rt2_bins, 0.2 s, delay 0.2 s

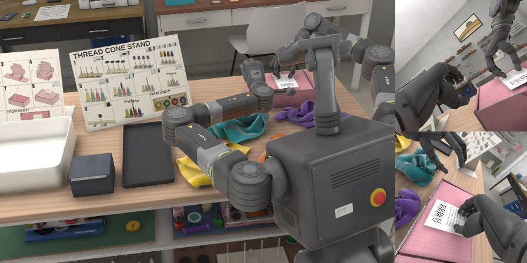R 680 -260 89, -9 8 -99, 46 89 2, 28, tips 15 25 124, 21 69 126, 4 68 125, -12 69 122, -28 71 110. L 651 -106 136, 78 -26 -57, -54 18 -82, 46, tips 15 -17 124, 21 -78 126, 4 -78 125, -13 -78 121, -27 -81 109. Base. Camera -590 616 856, 77 -30 -56, -40 -92 -5

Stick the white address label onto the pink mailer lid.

0 127 129 136 128 128 128 176 128 128 128 128 128 128 128 128 128 128 128 128 128 128 128 128 128 128 128 128 128 133 128 128 128 128 128 128 128 128 128 128 128 128 128 128 128 128 128 128
